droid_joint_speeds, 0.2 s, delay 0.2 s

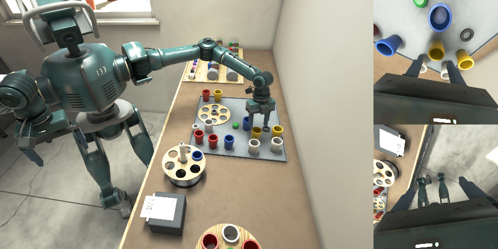R joints 122 36 -95 103 -61 98 -111, 398 -124 333, 0 0 -100, 0 -100 0, 110. L joints 94 84 -103 72 99 -72 -31, 428 603 105, 18 -6 -98, 31 95 0, 58. Torso joints 357. Base. Camera 905 37 777, -66 30 -69, 46 88 -6

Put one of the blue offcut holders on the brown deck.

[0.00, 0.01, 0.00, 0.01, 0.00, 0.00, 0.00, 0.00, -0.20, -0.05, -0.06, -0.05, 0.09, 0.25, -0.04, 0.47, 0.000, 0.000, 0.000, 0.00]
